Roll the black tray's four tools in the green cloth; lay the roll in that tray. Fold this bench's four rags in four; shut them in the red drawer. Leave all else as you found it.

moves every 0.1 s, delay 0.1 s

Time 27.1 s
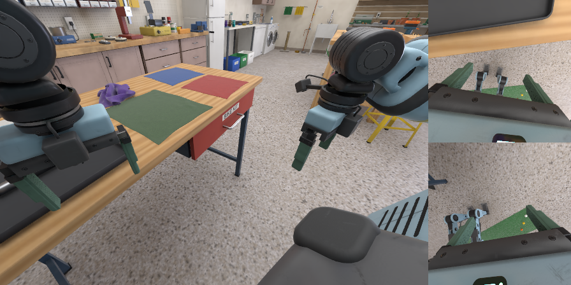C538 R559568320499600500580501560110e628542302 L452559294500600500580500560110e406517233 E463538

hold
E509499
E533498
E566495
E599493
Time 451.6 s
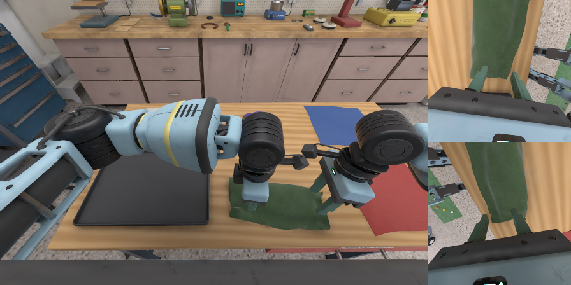C548 R565604290490599490518511598050e638550257 L525604295509600500483502402051e444556302 E500549

R499501503501500501504 L502501504500500499503
R499503506503501501511 L504503508500500498506
R498505509504501502500 L506505511500500498500
R498506510504501502506 L507506513500500498504
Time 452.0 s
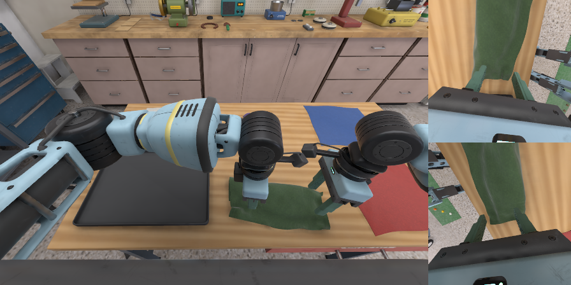C548 R565605292488599494518508598061e639551256 L527606298511599500483502402057e444557302 E500549

R498507511504501502500 L508506514500500498500
R498508511504500502504 L508507515500500498500
R498508511503500501500 L507508513500500498500
R498508510 L506508510501500498503
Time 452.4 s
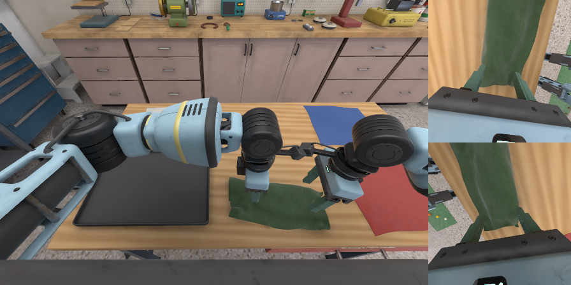C548 R564609297485599499519503598071e638552257 L530609304515599500483502402064e445559302 E500549

R498509508501500500500 L506509509
R499510508501500500503 L506510509500500500500
R499510506 L505509507
R499508505 L503507505
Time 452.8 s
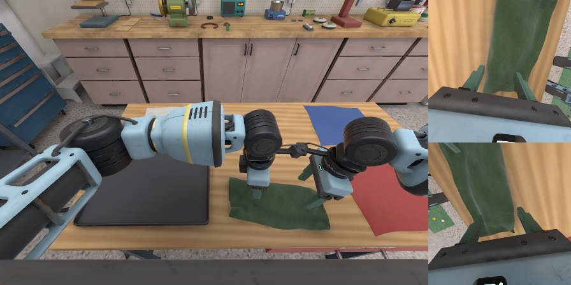C548 R563613300485599500519503598074e637554259 L532613307515599500483502402064e447561301 E500549

R500504503 L501504502
hold
hold
hold
R500502499 L500502500
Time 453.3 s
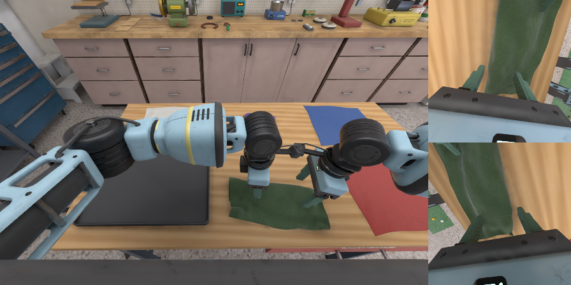C548 R563614301485599500519503598074e637555259 L533614308515599500483503402064e448561301 E500549

R500503499 L500503500
R500504499 L500504500
R500504499 L500504499
R500504499 L500504499
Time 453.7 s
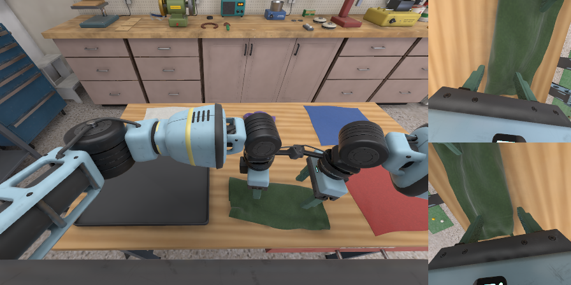C548 R563615300485599500519503598074e637555259 L533615308515599500483502402064e448562301 E500549

R500503499 L500503500
R500502499 L500502500
L500501500
hold
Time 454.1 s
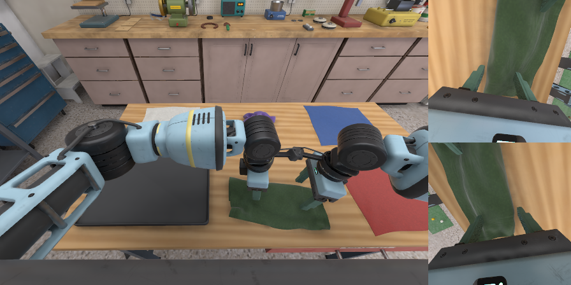C548 R563616300485599500519503598074e637556259 L533616308515599500483502402064e448563301 E500549

hold
R500501500 L500501500
R500503500 L500502500
R500504500 L500504500
R500504500 L500504500
R500503500 L500504500
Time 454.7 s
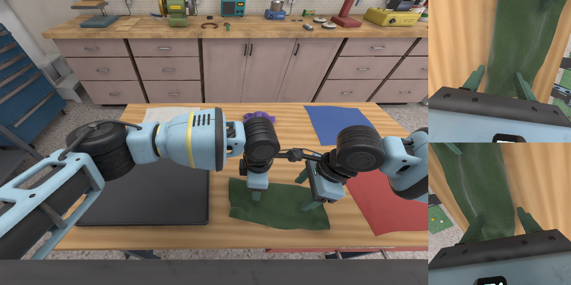C548 R563618300485599500519503598074e637556259 L533618308515599500483503402064e448563300 E500549

R500503500 L500504500
R500504500 L500504500
R500504500 L500503500
R500504500 L500503500
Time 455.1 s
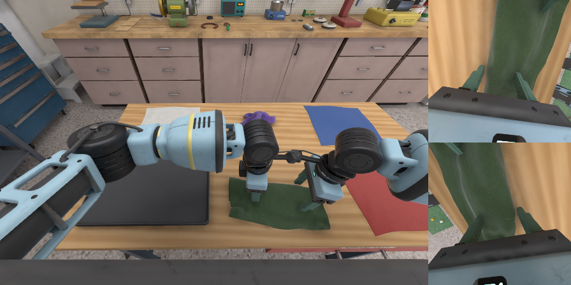C548 R563619300485599500519503598074e637557259 L533619308515599500483502402064e448564300 E500549

R500504500 L500504500
R500504500 L500504500
R500504500 L500504500
R500504500 L500504500
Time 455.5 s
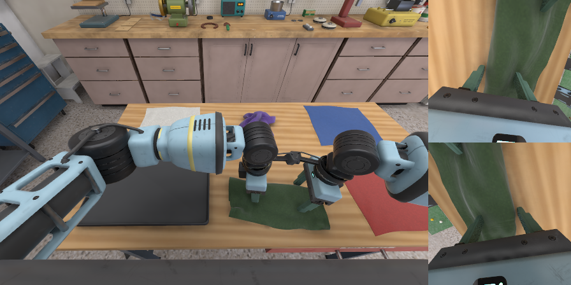C548 R563621300485599500519503598074e636557259 L533621308515599500483502402064e448565300 E500549

R500504500 L500504500
R500504500 L500504500
R500504500 L500504500
R500505500 L500504500
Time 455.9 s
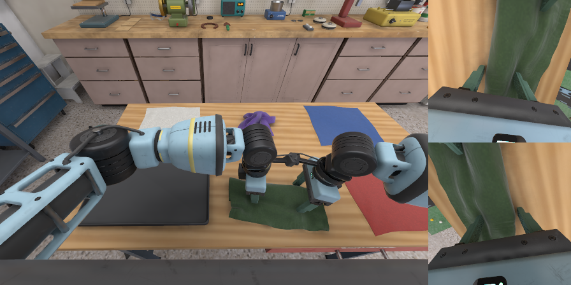C548 R563622300485599500519503598074e636558259 L533622308515599500483502402064e448566300 E500549

R500498500 L500499500
hold
hold
hold
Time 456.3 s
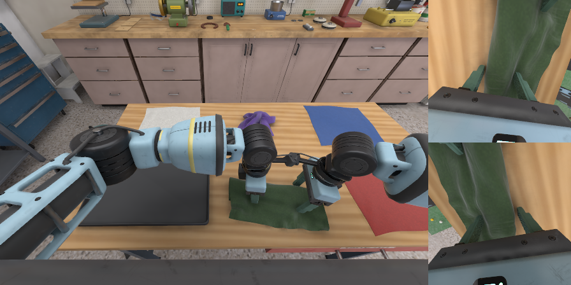C548 R563622300485599500519503598074e636558259 L533622308515599500483502402064e448566300 E500549

hold
hold
L500499500
R500499500 L500498500
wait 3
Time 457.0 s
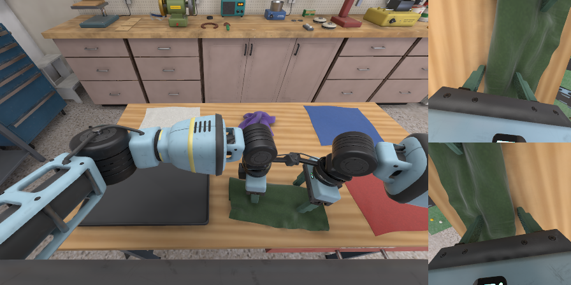C548 R563621300485599500519503598074e636558259 L533622308515599500483502402064e448566300 E500549

hold
R500501500 L500501500
R500502500
R500503500
L500501500
R500502500
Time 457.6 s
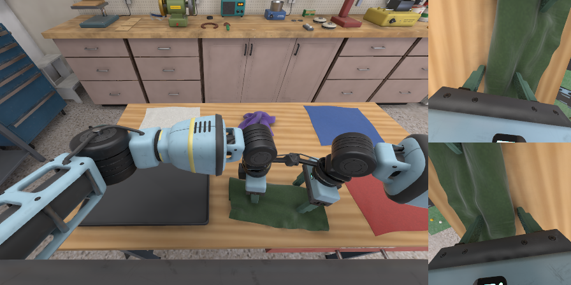C548 R563622300485599500519503598074e636558259 L533622308515599500483503402064e448566300 E500549

hold
hold
hold
R500500500500500500495 L500500500500500500495
hold
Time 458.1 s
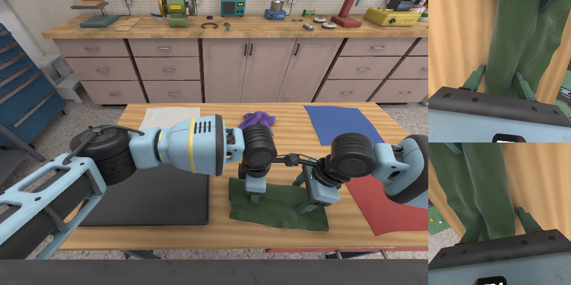C548 R563623300485599500519503598070e636558259 L533622308515599500483502402061e448566300 E500549

R500500500500500500495 L500500500500500500495
L500500500500500500495
R500500500500500500495 L500500500500500500495
L500500500500500500495
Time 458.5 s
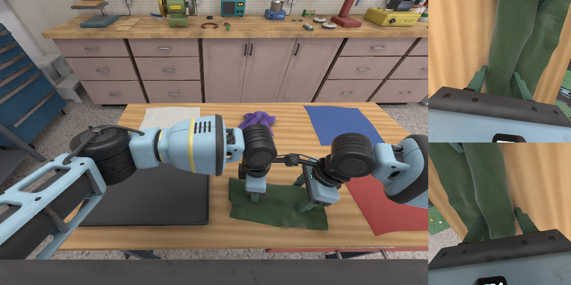C548 R563623300485599500519503598060e636558259 L533622308515599500483503402049e448566300 E500549

R500501500500500500495 L500500500500500500495
L500500500500500500495
R500500500500500500495
hold
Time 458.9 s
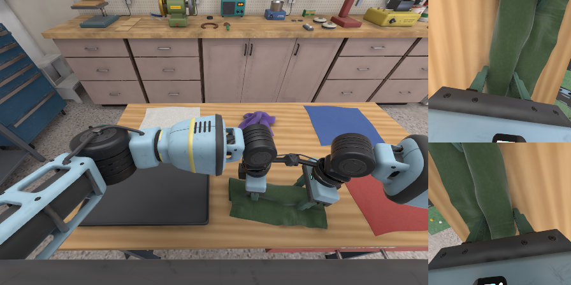C548 R563623300485599500519503598054e636558259 L533622308515599500483503401048e448566300 E500549

L501501499500500500495
hold
R501501500500500500495
L500501500500501500500
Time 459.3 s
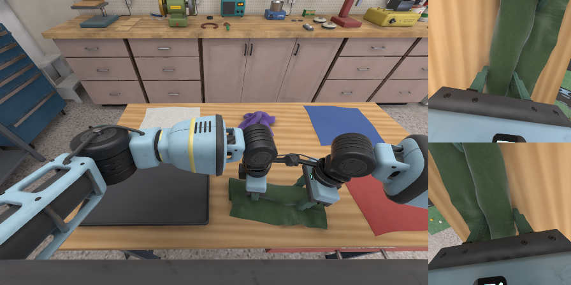C548 R563623300485599500519503598054e636558259 L533622308515599500483503401047e448566300 E500549

R500500500500501500500
hold
hold
R500501501
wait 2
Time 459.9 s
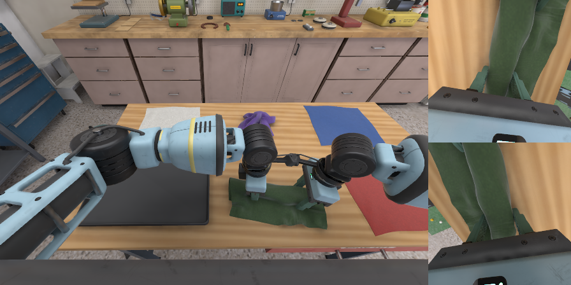C548 R563623300485599500519503598054e636558259 L533622308515599500483503402047e448566300 E500549

R500498500 L500498499
R500495500 L500495499
R500492501 L500492500
R500490501 L500490501
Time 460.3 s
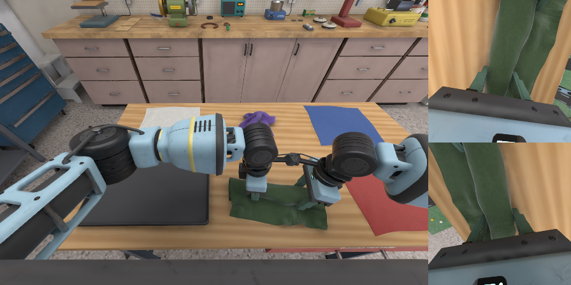C548 R563621300485599500519503598054e636558259 L533620307515599500483502402048e448565300 E500549

R500492502 L500493501
hold
L500501499500500500495
hold
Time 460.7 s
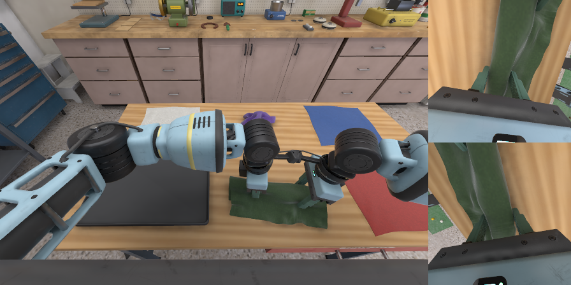C548 R563619300485599500519503598054e636557259 L533618308515599500483503401042e448564300 E500549

hold
L500500500499501500495
hold
L500500499500500500495
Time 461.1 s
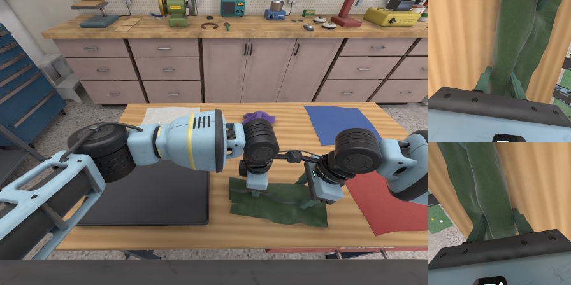C548 R563619300485599500519503598055e636557259 L533618308515599500483502402036e448564300 E500549

hold
hold
hold
hold
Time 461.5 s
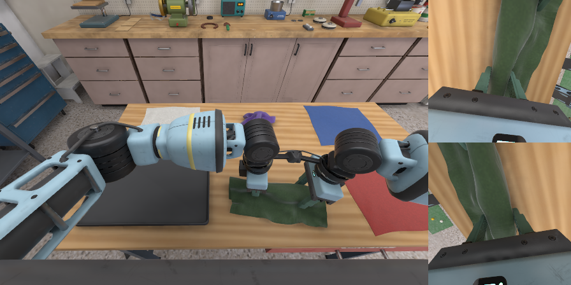C548 R563619300485599500519503598054e636557259 L533618308515599501484503401035e448564300 E500549

hold
hold
hold
R500494501 L500495500
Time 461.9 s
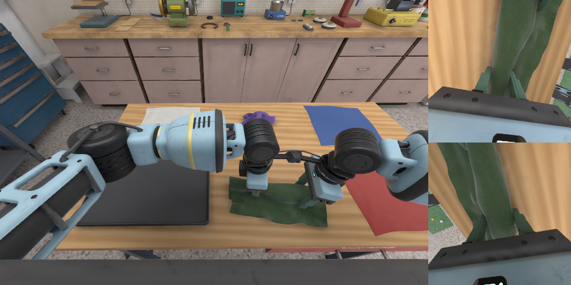C548 R563619300485599500519503598054e636557259 L533618308515599501484503401036e448564300 E500549

R500487502 L500488501
R499481504500500500500 L499482503500500500500
R499478505 L499480504500499500495
R498477506501500500500 L498479506
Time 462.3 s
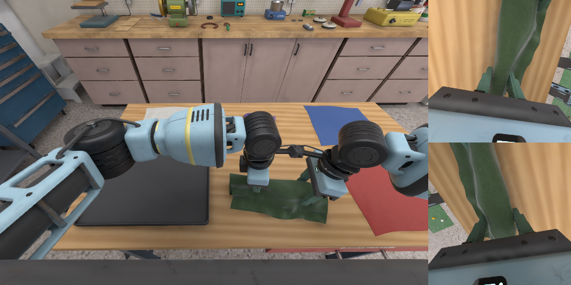C548 R563612301485599499518503598055e636555260 L532612309515599501484503401027e448561301 E500549

R496479507501499500500 L496480507499499500495
R486480509500499501500 L486481508499498500500
R474481512500498501500 L474482509500498500500
R461483515500497500500e474496538 L460484511500498500500e463490503
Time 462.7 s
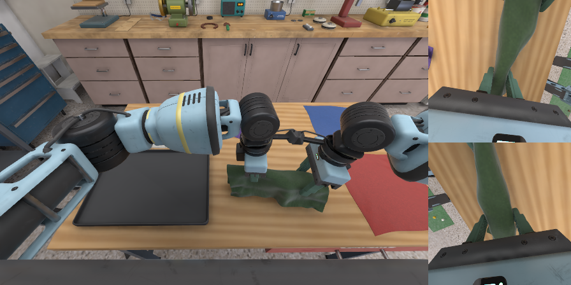C548 R557604304485599499515503599055e632554266 L526603313515599501487503401026e442557302 E500549

R452485517500497500500 L452486512500497500495e455491500
R451489516500498500500 L451490511500497500500e454495497
R452494516501498500500 L452494511499498500500e456498494
R453499516501498500500 L453499511499498500500e458500492
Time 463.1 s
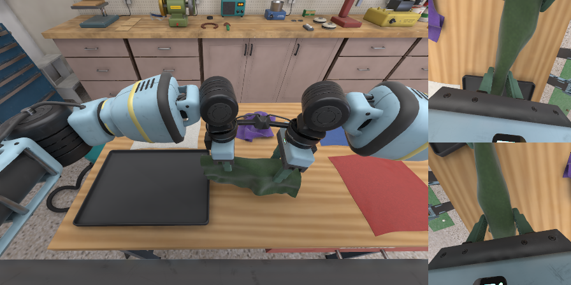C548 R537600311486599498511503599055e617552283 L506599318515599502492503400026e423555301 E500549

R452499517500498501500 L453500513500498500500
R451500517500498501500 L452501513500498500500
R451500517501498501500 L452501513
R451500517501498500500 L452501512500499500500
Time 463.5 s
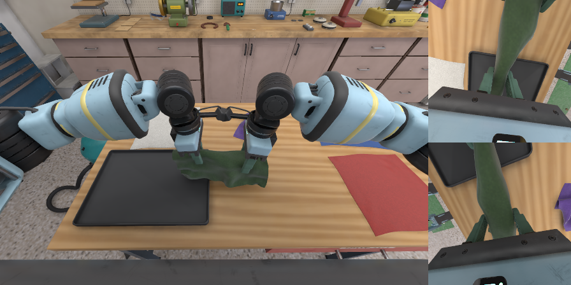C548 R514600319485599498506503600054e598553295 L482599324515599502496503400026e405555296 E500549

R452500516500498500500 L453502511499498500500
R454501514 L454501510
R456502511501499501500 L456502509500499500500e471496482
R457502509501499501500 L458503507
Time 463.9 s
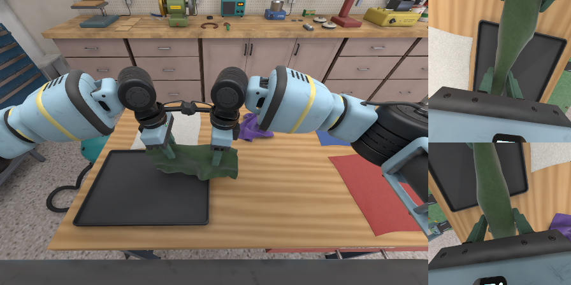C548 R496600324486599497503503600054e578554301 L465599328515599503499503400026e391554288 E500549

R458503508e457496505 L458504505500499500500
R459505507500499500500 L459506504
R461507506 L462508504
R470509504 L470510503
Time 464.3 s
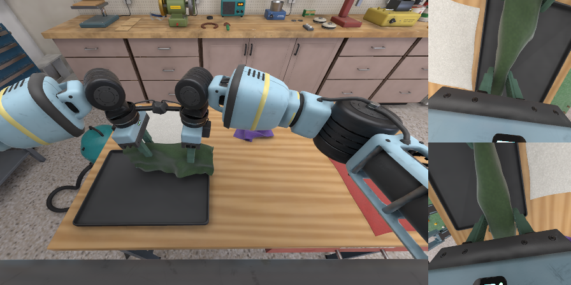C548 R477603327486599497501504600054e559553302 L446602331515599503501503400026e381555280 E500549

R478510501501500501500 L479511500500500500500
R487512493 L488513491
R494514484 L494515483
R497515479 L498516477
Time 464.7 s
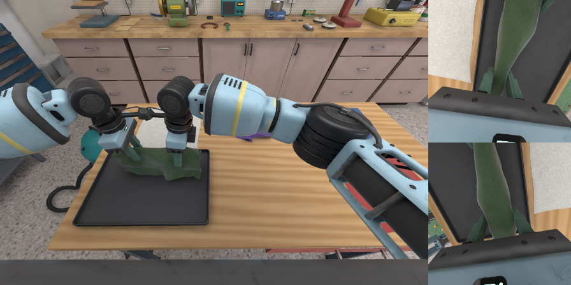C548 R472608324485599497501503600054e554556301 L441607328515599503501503400026e375556274 E500549

R499515477 L500517475499501500500
R500515477 L501517475
R500514478e505506499 L501515476
R500513478 L501514476
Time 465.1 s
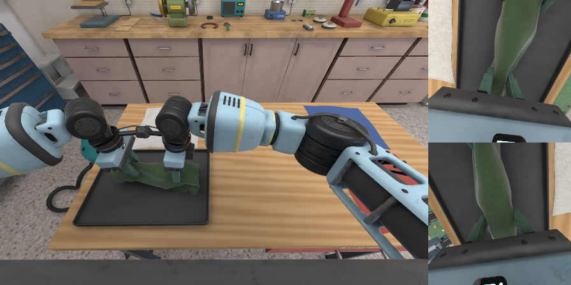C548 R472614314485599497500503600055e556560301 L440614318514599503502503400026e372559268 E500549

R500512478 L501513476
R500511478 L502512477
R500509480 L502510479e493499491
R500507485 L501509482
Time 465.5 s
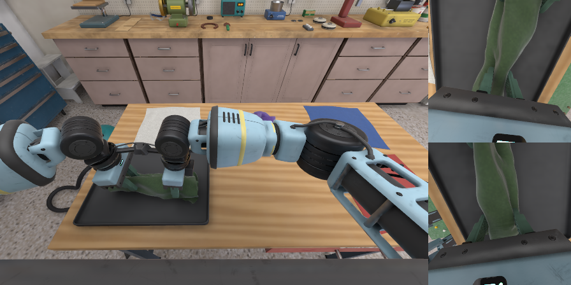C548 R472619305485599497501503600054e557564300 L440618309514599504502504400026e368559264 E500549

R500505490500501500500 L501508486
R500504493 L501508490
R500503495 L501508492
R500503497 L501508494
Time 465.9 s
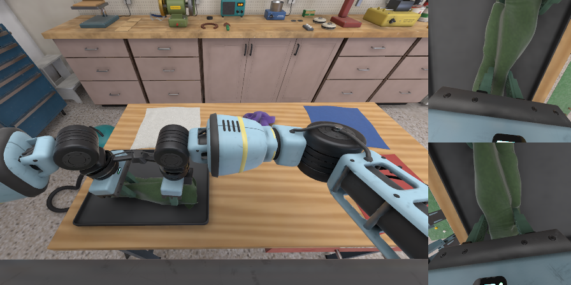C548 R471620301485599498501502600055e557565300 L440618306514599505502505400026e367559262 E500549

hold
hold
hold
hold
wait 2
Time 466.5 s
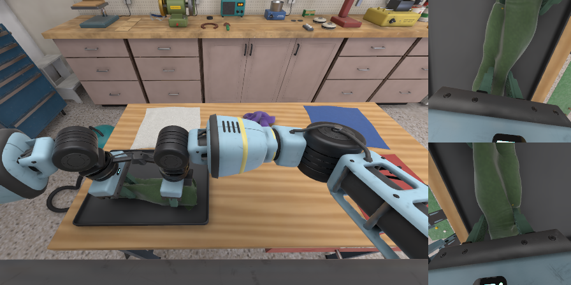C548 R471620301485599498501503600055e557565300 L440618305515599505502505400026e367559262 E500549

hold
hold
R500502501500501500510 L500506497497501500510
R500502501500501500513 L500505497497501500518
R500501500 L500504498
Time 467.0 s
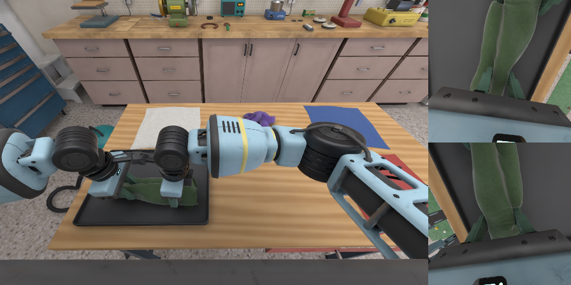C548 R471620301485599498502502600068e557565300 L440618305515599504501504400043e367559262 E500549

L500504500
hold
hold
hold
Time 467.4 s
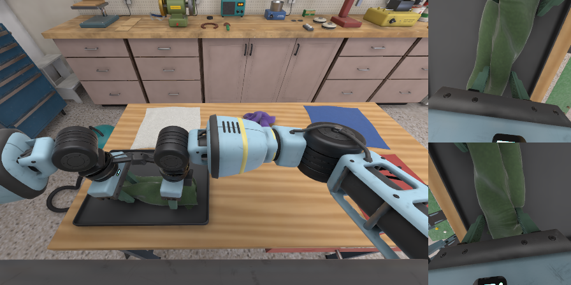C548 R471620301485599498502502600068e557565300 L440618304515599503501503400044e367559262 E500549

R500501500500500500503 L500504500499500500503
hold
hold
L500503501
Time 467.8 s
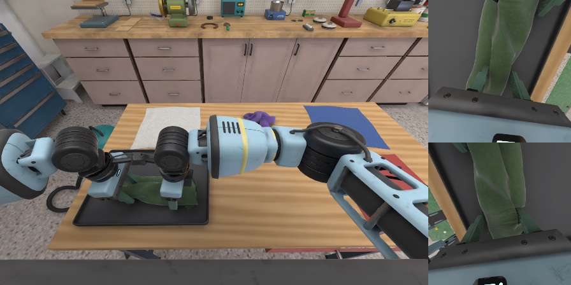C548 R471620301485599498502502600071e557565300 L440618304515599503501503400047e367559261 E500549

R500496500 L500500501
R500489500 L500493501
R500481501 L501486501
R500476500 L501480501500500500497
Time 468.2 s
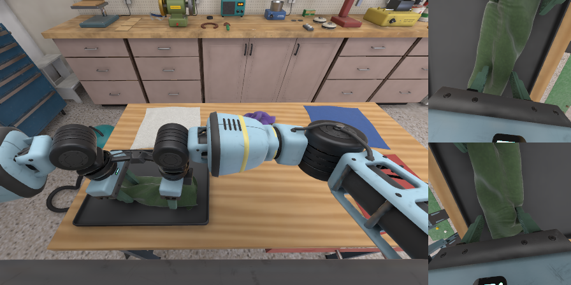C548 R472616301485599498502502600071e557563301 L440615304515599503501503400047e367558262 E500549

R500476500 L500478501
R501479500e500485503 L499480501
R505481502500499499495 L496483503499500501500
R511483506 L492485505
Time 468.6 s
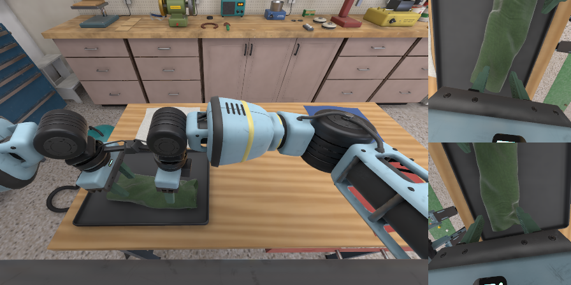C548 R473606301486599498501502600070e558557302 L440606305514599503501503400044e367555262 E500549

R517484509500500498489 L487486508499501502500
R523485511500500497500 L483486511499501503500
R528485513500500497493 L479486514499500503500
R530487515500499497500 L477488515499500503500
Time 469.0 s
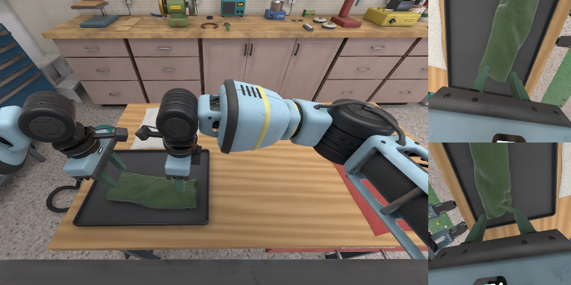C548 R482600306489599498501502600052e565553303 L433600309511599501500501400044e366552261 E500549

R530488515501499496494 L477489515499500504500
R529490514501500496500 L479491514499501504500
R526492512500500497496 L481493512499501503497
R521495510500500498500 L485495510
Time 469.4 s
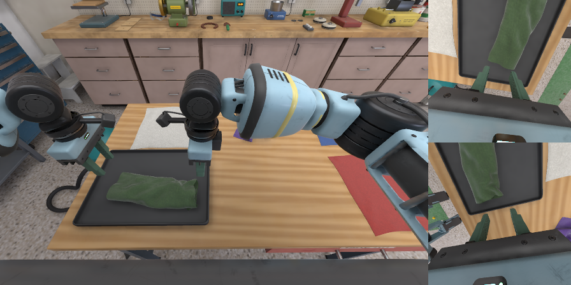C548 R494595312494600499501501600042e574550302 L423596315506600499499499400041e366550261 E500549

R513497506 L490497506500500501500
R506498503500500499500 L495499502
R501500501 L499500501500500501500
L500500500
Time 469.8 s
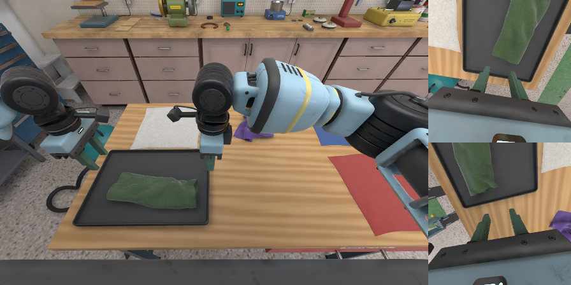C548 R498594314495600499500501600042e576549302 L421595317505600499499499400041e366550261 E500549

L500500500
R500500500
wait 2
B504502500
B514507499
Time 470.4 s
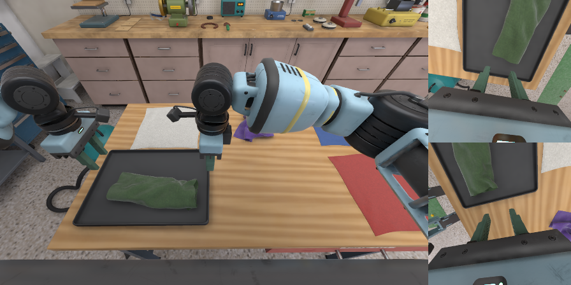C548 R498594314495600499501501600042e576549303 L421595317505600499499499400041e365550262 E500549

B527515499
B539521499
B546525498
B547526498
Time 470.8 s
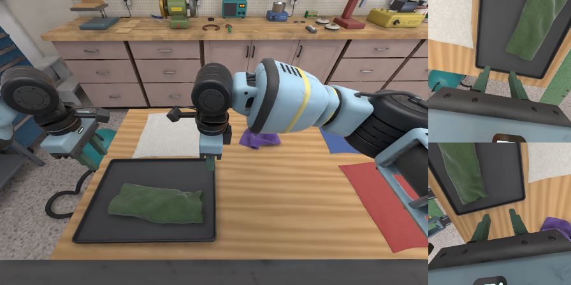C548 R498594314495600499501501600042e576549302 L421595317505600499499499400041e366550261 E500549

B543523498
B534518499
B520511499
hold
